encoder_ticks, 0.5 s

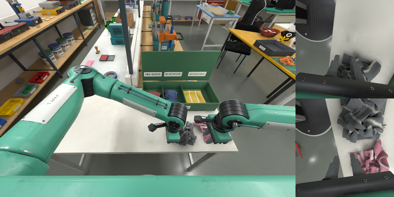R joints 91 71 -110 143 -106 78 -17, 345 -285 105, 1 0 -100, 100 1 1, 28. L joints 83 2 -103 111 78 -80 21, 360 -108 72, 1 0 -100, 100 0 1, 28. Torso joints 692. Base. Head 0 49. Camera 133 -3 630, 66 0 -75, 0 -100 0
3078,2858,795,3671,839,2934,1850,28,2991,2066,876,3309,2934,1134,2291,28,692,0,0,2048,2047,2601

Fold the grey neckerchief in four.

3078,2858,795,3671,839,2935,1851,28,2966,2040,845,3284,2885,1146,2308,25,692,0,0,2048,2047,2601
